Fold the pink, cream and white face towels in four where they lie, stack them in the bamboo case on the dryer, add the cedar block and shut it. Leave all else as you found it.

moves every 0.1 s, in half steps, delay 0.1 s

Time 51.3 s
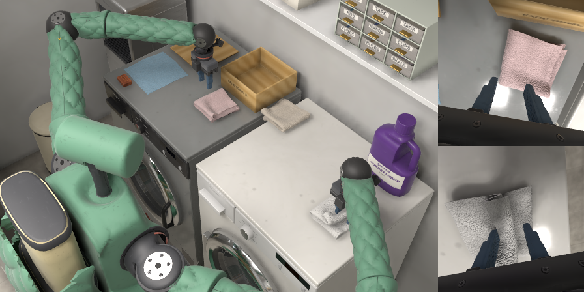C547 R592848490500600500559500419040e579801365 L481830632500600500557500418044e354772643

R506494487
hold
hold
hold
hold
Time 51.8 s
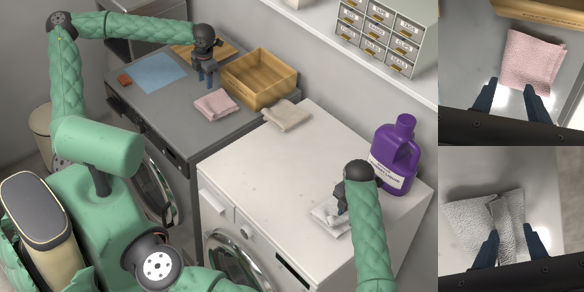C547 R593847488500600500559500419040e578800363 L480830632500600500557500418044e354772643

hold
R498498501
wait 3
R499484496 L505516504
R502470492 L514540510500502500500e529504507
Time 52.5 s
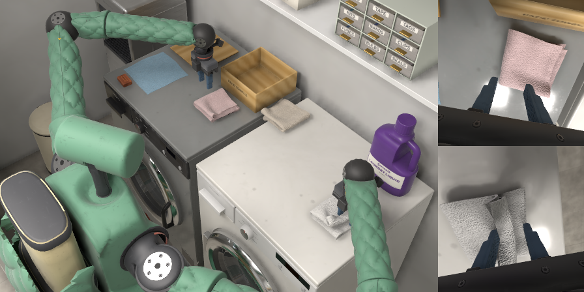C547 R593848489500600500559500419040e578800363 L480830632500600500557500418044e354772643

R505452491 L523564515e539508509
R502438494 L525578516e542516512
R488438507 L516578511e534520512
R470450524500500500504 L505564506
